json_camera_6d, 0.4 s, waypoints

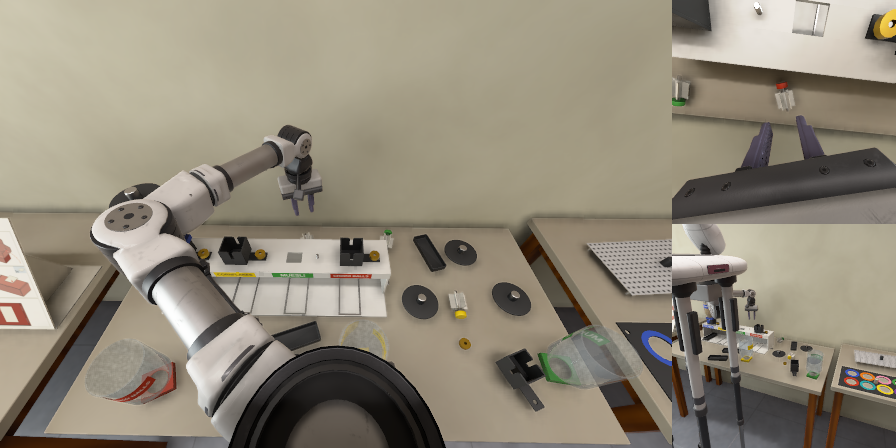R -97 -45 764, 0 66 75, -95 24 -21, 34. Base. Head 1 49. Camera 734, 0 -66 -75
{"arm": {"position": [-0.097, -0.045, 0.764], "rotation": [0.321, 0.712, -0.624, -0.947, 0.243, -0.209], "gripper": 0.034}, "base": [0.000, 0.000, 0.000], "head": [0.009, 0.848]}

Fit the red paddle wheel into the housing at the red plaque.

{"arm": {"position": [-0.099, 0.019, 0.837], "rotation": [0.321, 0.712, -0.625, -0.947, 0.243, -0.209], "gripper": 0.048}, "base": [0.000, 0.000, 0.000], "head": [0.010, 0.848]}
